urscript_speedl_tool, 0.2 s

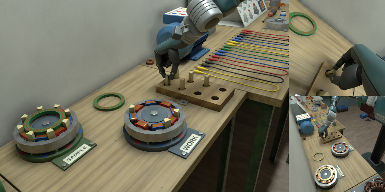R 50 359 722, -1 100 0, -80 0 60, 3, tips 15 32 124, 16 57 126, 6 44 74, -10 40 66, -21 39 60. Base. Camera 418, -3 51 86, 100 6 0

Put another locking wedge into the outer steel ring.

speedl(in_tool([0.000, 0.000, 0.000, 0.00, 0.00, 0.00]), a=5)
rq_move(255)
set_thumb([0.004, 0.035, -0.015])
set_index([0.009, -0.030, -0.014])
set_middle([0.000, 0.000, -0.016])
set_ring([0.000, -0.001, -0.012])
set_little([0.007, -0.002, -0.014])
set_base([0.000, 0.000, 0.00])
